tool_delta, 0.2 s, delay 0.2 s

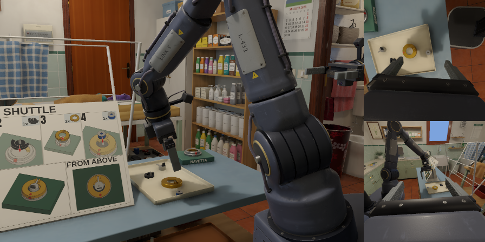R 430 33 934, -94 7 -34, -35 -7 94, 110. L -26 258 802, 25 94 24, 26 17 -95, 110. Base. Camera 385, 0 20 98, 100 -1 0

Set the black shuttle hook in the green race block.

R500500499500500500500 L495410534501456547500
